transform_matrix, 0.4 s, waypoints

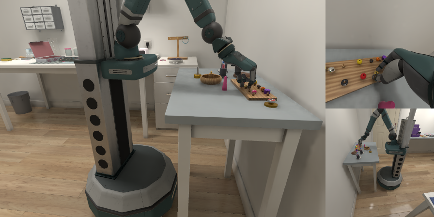R 582 -81 826, 20 26 -95, 82 -57 2, 5, tips 15 31 125, 16 58 126, 6 44 75. Base. Camera 477 -845 1033, -27 88 -39, 96 28 -3
matrix: 0.537 0.819 0.202 0.582 0.778 -0.573 0.256 -0.081 0.326 0.019 -0.945 0.826; gripper: 0.005; thumb: 0.015 0.031 0.125; index: 0.016 0.058 0.126; middle: 0.006 0.044 0.075
base: 0.000 0.000 0.000

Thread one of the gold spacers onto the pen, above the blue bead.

matrix: 0.536 0.819 0.203 0.582 0.780 -0.573 0.253 -0.081 0.324 0.023 -0.946 0.826; gripper: 0.000; thumb: 0.016 0.041 0.122; index: 0.017 0.053 0.123; middle: 0.006 0.044 0.070
